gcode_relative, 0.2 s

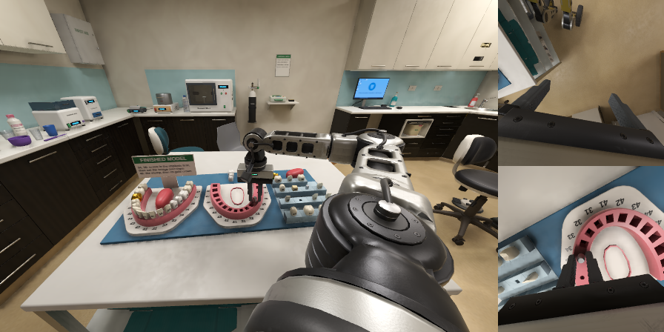R 314 -480 917, 0 0 -100, 90 44 0, 20. L 377 298 1240, 0 0 -100, 0 100 0, 110. Base. Head -58 28. Camera 88 -78 1286, 47 -75 -47, -85 -53 0

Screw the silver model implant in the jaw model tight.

T1 G91 G1 X0.0 Y-0.2 Z-0.4 A0.0 B-0.1 C23.3 S8.6
